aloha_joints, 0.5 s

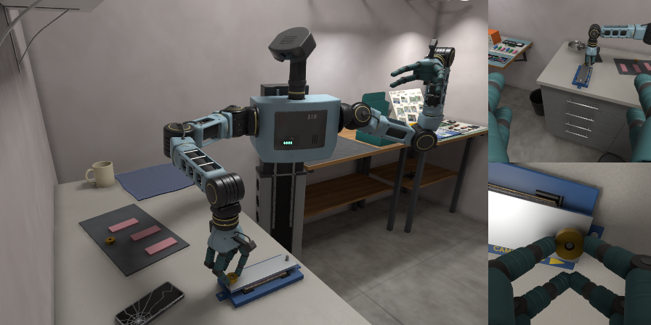R joints 90 50 -97 75 -88 83 -100, 556 -329 921, 0 0 -100, 57 -82 0, 19, tips 19 -18 130, 19 18 130, -19 5 126, -19 -5 126. L joints 22 64 56 121 -50 96 -88, 290 300 1330, 55 -78 -30, -81 -58 4, 112, tips 19 66 131, 19 -66 131, -19 -66 131, -19 66 131. Torso joints 691. Base. Camera 1184 -394 1440, -92 16 -35, 17 98 -1
[0.388, 1.122, 0.970, 2.112, -0.872, 1.669, -1.544, 1.00, 0.019, 0.066, 0.131, 0.019, -0.066, 0.131, -0.019, -0.066, 0.131, -0.019, 0.066, 0.131, 1.577, 0.874, -1.696, 1.305, -1.538, 1.456, -1.746, 0.17, 0.019, -0.018, 0.130, 0.019, 0.018, 0.130, -0.019, 0.005, 0.126, -0.019, -0.005, 0.126, 0.691, 0.000, 0.000, 0.000]

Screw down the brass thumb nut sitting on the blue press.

[0.388, 1.119, 0.972, 2.113, -0.873, 1.671, -1.543, 1.00, 0.019, 0.066, 0.131, 0.019, -0.066, 0.131, -0.019, -0.066, 0.131, -0.019, 0.066, 0.131, 1.576, 0.842, -1.694, 1.327, -1.540, 1.452, -0.392, 0.04, 0.018, 0.005, 0.119, 0.019, -0.017, 0.110, -0.019, -0.016, 0.112, -0.019, 0.016, 0.112, 0.691, 0.000, 0.000, 0.000]
